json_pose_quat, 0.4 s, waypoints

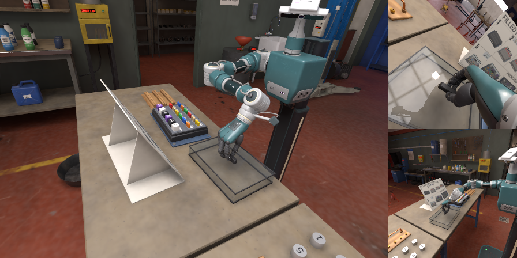R 522 224 57, -1 0 -100, 100 8 -1, 9, tips 15 33 124, 24 58 126, 6 58 125, -10 40 64, -21 39 58. Base. Camera 939 694 545, -41 -74 -53, -89 46 5
{"arm": {"position": [0.522, 0.224, 0.057], "rotation": [0.003, -0.677, -0.736, 0.003], "gripper": 0.009, "thumb": [0.015, 0.033, 0.124], "index": [0.024, 0.058, 0.126], "middle": [0.006, 0.058, 0.125], "ring": [-0.010, 0.040, 0.064], "little": [-0.021, 0.039, 0.058]}, "base": [0.000, 0.000, 0.000]}

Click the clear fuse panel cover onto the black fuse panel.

{"arm": {"position": [0.522, 0.225, 0.090], "rotation": [0.003, -0.680, -0.733, 0.003], "gripper": 0.000, "thumb": [0.016, 0.049, 0.120], "index": [0.023, 0.049, 0.123], "middle": [0.006, 0.051, 0.122], "ring": [-0.010, 0.040, 0.059], "little": [-0.021, 0.040, 0.054]}}
